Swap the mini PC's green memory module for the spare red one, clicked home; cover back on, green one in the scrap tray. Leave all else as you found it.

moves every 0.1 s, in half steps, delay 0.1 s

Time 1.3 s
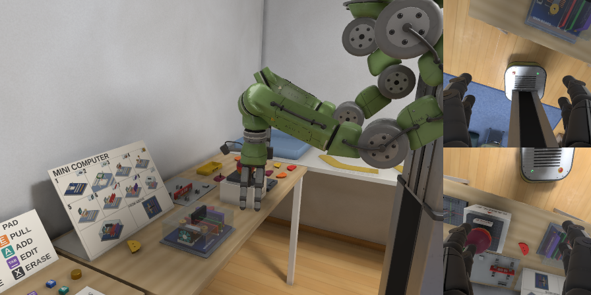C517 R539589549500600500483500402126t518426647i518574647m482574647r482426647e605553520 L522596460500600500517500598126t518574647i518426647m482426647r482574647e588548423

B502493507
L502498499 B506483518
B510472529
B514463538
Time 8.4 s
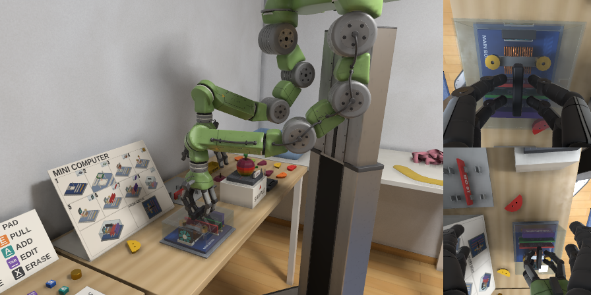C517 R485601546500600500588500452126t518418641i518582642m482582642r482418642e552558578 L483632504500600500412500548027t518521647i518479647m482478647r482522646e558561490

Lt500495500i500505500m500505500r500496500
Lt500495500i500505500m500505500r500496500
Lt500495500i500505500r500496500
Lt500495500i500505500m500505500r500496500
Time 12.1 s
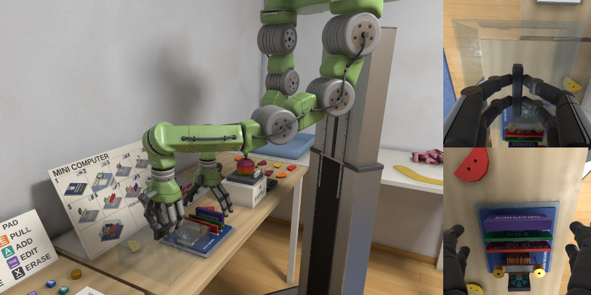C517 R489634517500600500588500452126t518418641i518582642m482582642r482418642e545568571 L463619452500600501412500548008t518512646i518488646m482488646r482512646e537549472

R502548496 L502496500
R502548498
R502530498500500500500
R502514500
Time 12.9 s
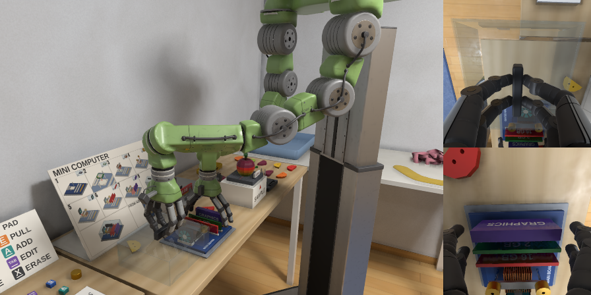C517 R489643516500600500588500452126t518418641i518582642m482582642r482418642e544569570 L463619452500600501412500548008t518512646i518488646m482488646r482512646e537549472

hold
Rt500506504i500495503m500495503r500505503
hold
R502498500i500495503m500495503r500505503
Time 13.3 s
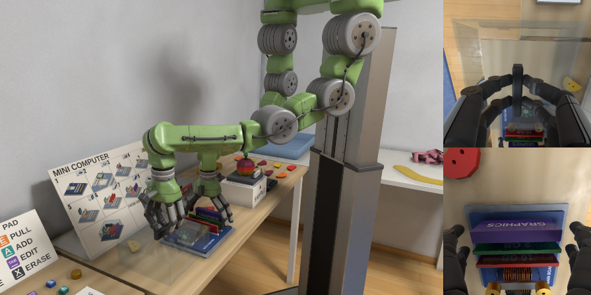C517 R489644516500600500588500452126t518419642i518581642m482581642r482419642e544569570 L463619452500600501412500548008t518512646i518488646m482488646r482512646e537549472

Rt500503502i500495503m500495503r500505503
Ri500495502m500495502r500505502
Rt500502501i500495501m500495501r500506501
Rt500503500i500495500m500495500r500501500
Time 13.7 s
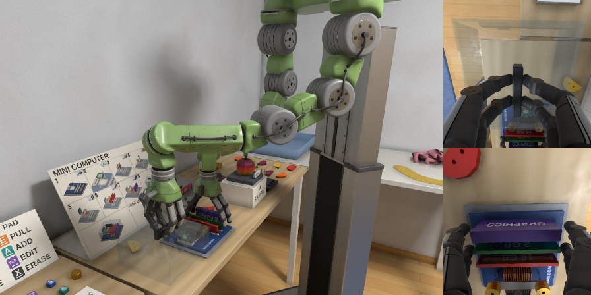C517 R489644516500600500588500452126t518425646i518575646m482575646r482424646e544569570 L463619452500600501412500548008t518512646i518488646m482488646r482512646e537549472

Rt500504500i500495500m500499500r500498499
Rt500504500i500495500m500500501r500498500
Rt500505500i500495500r500498499
Rt500504500i500495500
Rt500504500i500495500 Lt500483492r500479490
Ri500495500
Rt500502500i500495500r500499500
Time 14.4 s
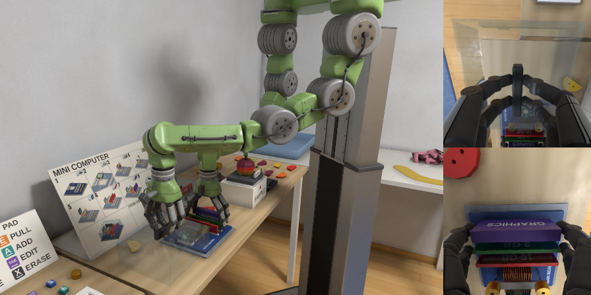C517 R489644516500600500588500452112t518434646i518562647m482574646r482422644e544569570 L463619452500600501412500548008t518512646i518488646m482488646r482512646e537549472

Rt500502500i500495500
Ri500501500r500499500
Rt500501500i500501500
Rt500501500
hold
Rt500501500
Rt500505502i500486502m500486504r500515505
Rt500524503i500460499m500459506r500542508
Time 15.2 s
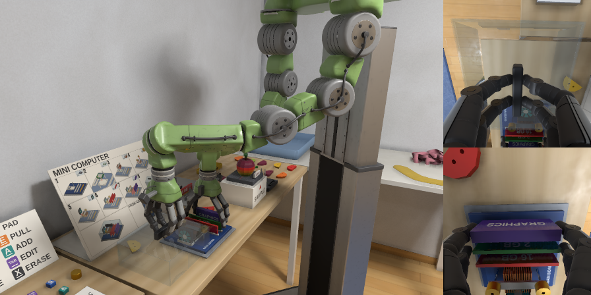C517 R489644516500600500588500452109t518437646i518561646m482574647r482421644e544569570 L463619452500600501412500548008t518512646i518488646m482488646r482512646e537549472

Rt500541500i500439489m500434500r500565503
Rt500546497i500434484m500429496r500570499
R502500502498500502500
R501498504491500505500
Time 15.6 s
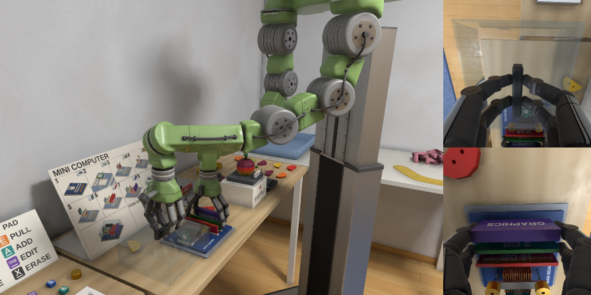C517 R489643516500600500588500452103t518439648i518558647m482570647r482427646e544569570 L463619452500600501412500548008t518512646i518488646m482488646r482512646e537549472

R501498504487500506500m500429496r500568499
R503498504487500506500i500434484
R503496504485500508500
R503498504485500508500
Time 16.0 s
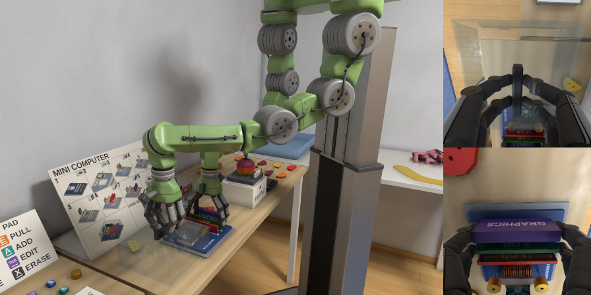C517 R489643516496600493588500453103t519439648i518558647m482570647r482427646e547570573 L463619452500600501412500548008t518512646i518488646m482488646r482512646e537549472

R503498504489502507500
R503498504494502503500
hold
hold
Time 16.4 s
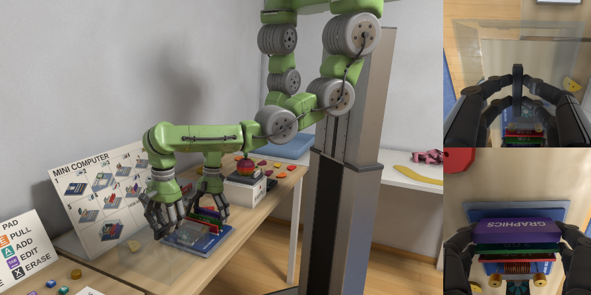C517 R489643516493599487588500453103t519440648i518558647m482570647r482427646e550570576 L463619452500600501412500548008t518512646i518488646m482488646r482512646e537549472

Rt500498502i500495503
Rt500485497i500513498
Rt500479493i500521494
Rt500469483i500522492
Rt500480489i500522490
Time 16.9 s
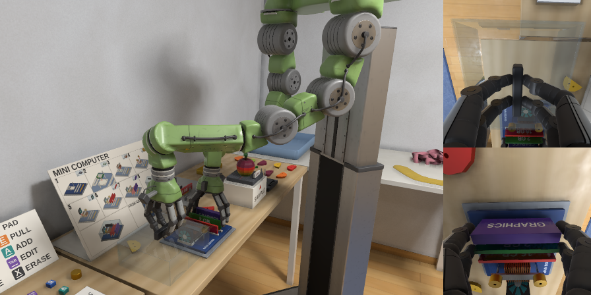C517 R489643517493599487588500452126t519426645i518568646m482570647r482427646e551570576 L463619452500600501412500548008t518512646i518488646m482488646r482512646e537549472

Ri500515493
Rt500496498i500510495
Ri500507497
Ri500506497
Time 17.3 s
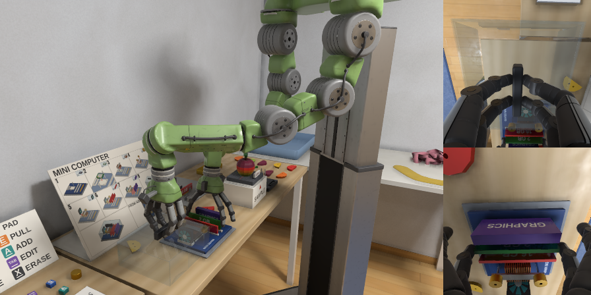C517 R489643517493599487588500452126t519406634i518590637m482570647r482427646e551570577 L463619452500600501412500548008t518512646i518488646m482488646r482512646e537549472

hold
hold
hold
R502466500
R500430504
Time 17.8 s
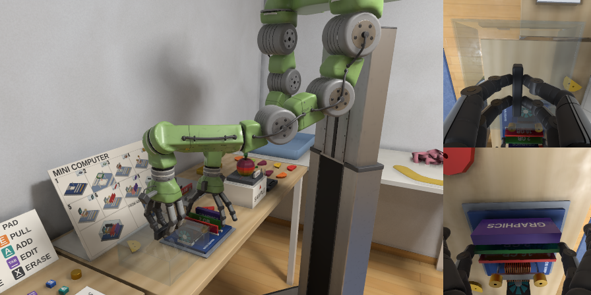C517 R489643517493599487588500452126t519404633i518596634m482570647r482427646e551570577 L463619452500600501412500548008t518512646i518488646m482488646r482512646e537549472

R488408519500508502500
R473408537500518500500
R460420560498530500500
R450440578498538502500
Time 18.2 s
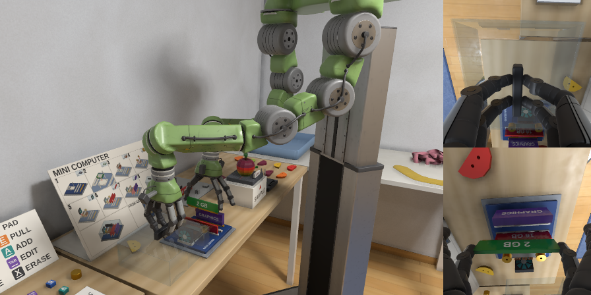C517 R486627520491599487585500447126t519404633i518596634m482570647r482427646e552568578 L463619452500600501412500548008t518512646i518488646m482488646r482512646e537549472

R448460594500542502500 Lt500482491r500480491
R451470601500542502500
R457480605500544502500
R460486608500544502500
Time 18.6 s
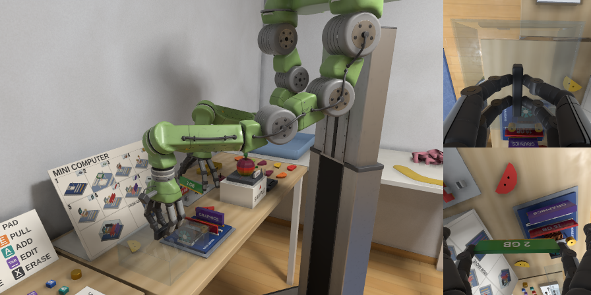C517 R476617538487598488567499425126t519404633i518596634m482570647r482427646e553567578 L463619452500600501412500548008t518512646i518488646m482488646r482513646e537549472

R466492611500544502500
R472496613502544502500
R480500614502544502500
R484502615502544502500
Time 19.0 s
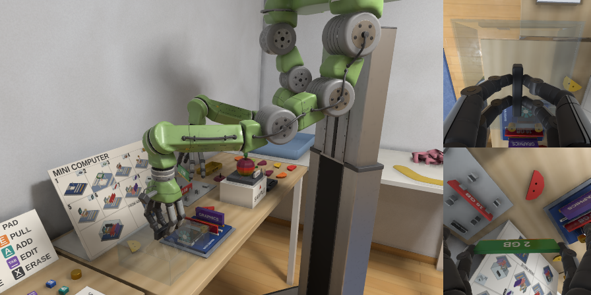C517 R468615561483598491540499409126t519404633i518596634m482570647r482427646e554566578 L463619452500600501412500548008t518512646i518488646m482488646r482513646e537549472

R490504616502542502500
R496506616502542502500
R502508617501544504500
R506510618501544504500
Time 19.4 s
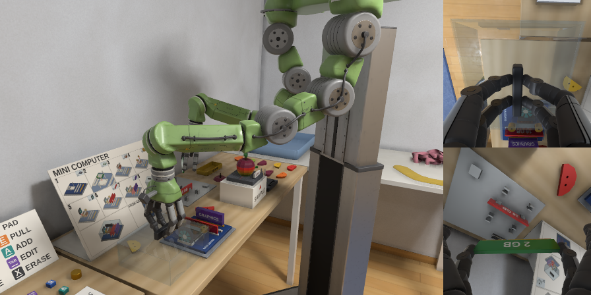C517 R465616585480598497511499401126t519404633i518596634m482570647r482427646e554567578 L463619452500600501412500548008t518512646i518488646m482488646r482513646e537549472

R512510616504544502500
R518512615504544502500
R524514614502544502500
R528514612502544502500
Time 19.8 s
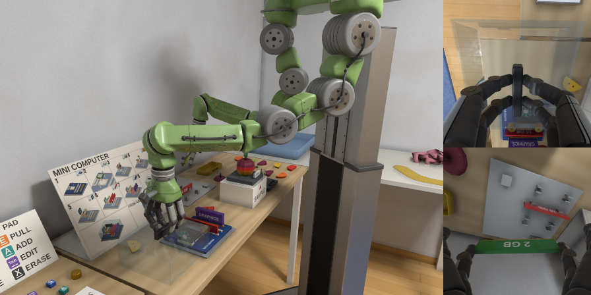C517 R467618609478597504480499402126t519404633i518596634m482570647r482427646e552568578 L463619452500600501412500548008t518512646i518488646m482488646r482513646e537549472

R535516611504542500500
R539516610504540500500
R543518608502528500500
R549520605502514500500
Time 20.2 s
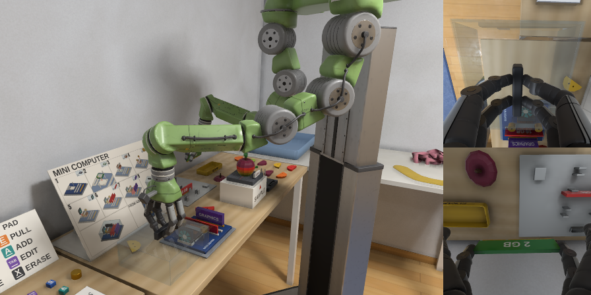C517 R473621632479597511453499412126t519404633i518596634m482570647r482427646e549569580 L463619452500600501412500548008t518512646i518488646m482488646r482513646e537549472

R554520603
R556526598502502500500
R551542579
R541552558
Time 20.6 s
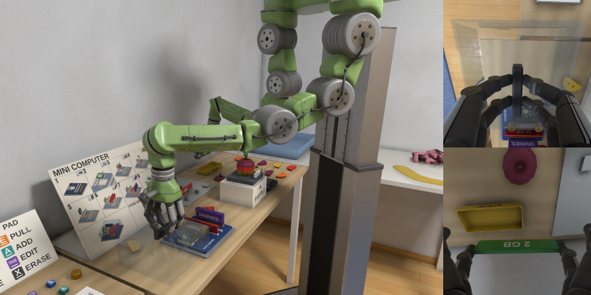C517 R484626653479597512447499415126t519404633i518596634m482570647r482427646e546569586 L463619453500600501412500548008t518512646i518488646m482488646r482513646e537549472

R524538531
R511514509
hold
hold
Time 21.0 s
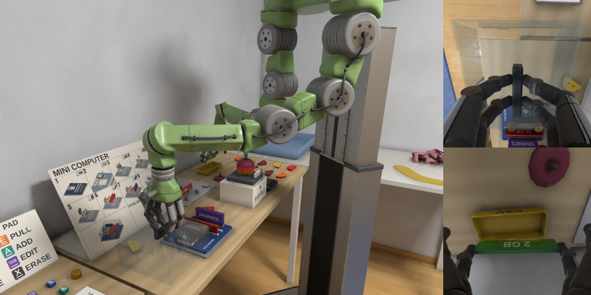C517 R489634661479597512447499415126t519404633i518596634m482570647r482427646e545569589 L463619453500600500412500548008t518512646i518488646m482488646r482513646e537549472

hold
hold
hold
R504500499
hold
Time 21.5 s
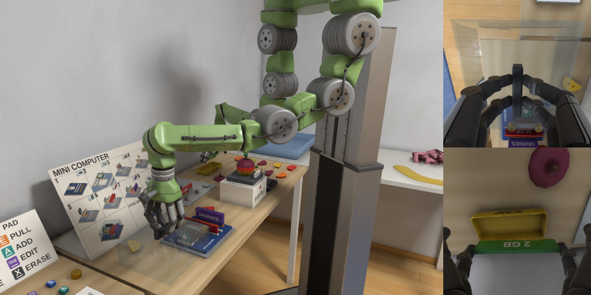C517 R489634661479597513447500415126t519404633i518596634m482570647r482427646e545569589 L463619453500600500412500548008t518512646i518488646m482488646r482513646e537549472

hold
hold
R498530520500494500500
R493560539502490500500
R496562532
